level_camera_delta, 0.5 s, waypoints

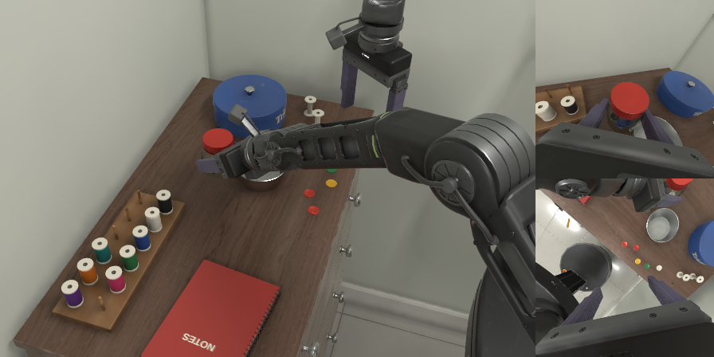R 182 622 815, 2 100 0, -59 1 81, 96. L -91 745 837, -52 61 60, 76 1 65, 67. Camera 833, 0 69 72, 100 -1 0

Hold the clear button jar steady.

R401524474500500502472 L539520432500510499490
